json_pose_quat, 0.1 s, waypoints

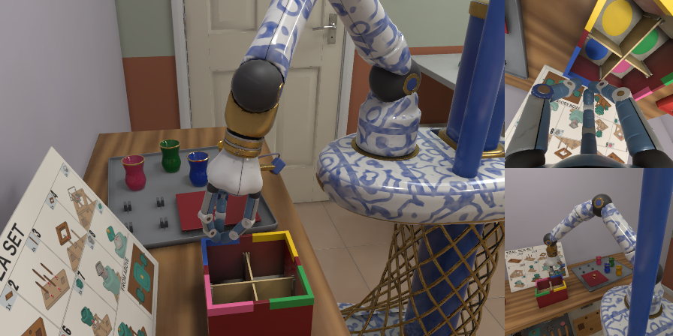R 481 343 140, 24 4 -97, -4 100 4, 8, tips 0 -21 147, 7 3 146, -7 3 147. Base. Camera 513 977 584, -12 -88 -46, -99 13 0
{"arm": {"position": [0.481, 0.343, 0.140], "rotation": [0.124, -0.018, 0.992, 0.020], "gripper": 0.008, "thumb": [0.000, -0.021, 0.147], "index": [0.007, 0.003, 0.146], "middle": [-0.007, 0.003, 0.147]}, "base": [0.000, 0.000, 0.000]}

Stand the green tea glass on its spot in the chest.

{"arm": {"position": [0.501, 0.247, 0.139], "rotation": [0.100, -0.027, 0.994, 0.033], "gripper": 0.007, "index": [0.006, 0.003, 0.146], "middle": [-0.005, 0.003, 0.146]}, "base": [0.001, 0.000, 0.001]}
